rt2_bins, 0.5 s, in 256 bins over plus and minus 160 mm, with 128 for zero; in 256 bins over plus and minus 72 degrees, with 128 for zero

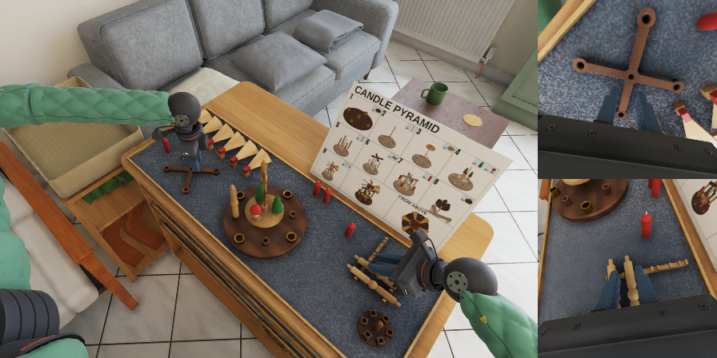R 666 -167 829, 4 71 -71, 100 -6 0, 24. L 614 407 808, 0 0 -100, 81 59 0, 27. Camera 244 -160 1566, 48 38 -79, 63 -77 2

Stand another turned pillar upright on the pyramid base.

0 128 127 123 128 128 128 199 129 128 128 128 128 128 192
